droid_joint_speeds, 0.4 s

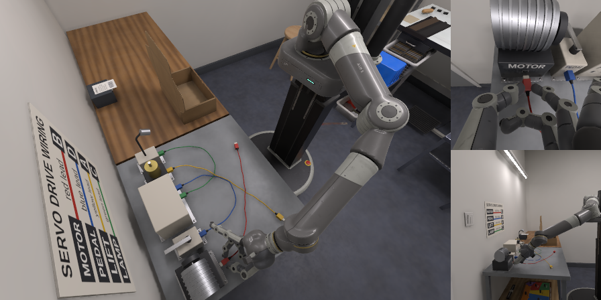R joints -74 101 -69 65 41 36 127, 736 358 859, 67 -27 -70, -23 -96 16, 11, tips 0 -14 174, 30 125 157, 0 21 177, -30 -25 119. Torso joints 914. Camera 800 399 1669, -33 -42 -84, -80 61 1

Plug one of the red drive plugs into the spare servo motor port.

[0.05, 0.03, -0.02, -0.08, -0.01, 0.02, 0.02, 1.00, 0.000, 0.000, 0.000, 0.000, 0.000, 0.000, 0.000, 0.000, 0.000, 0.000, 0.000, 0.000, 0.000]
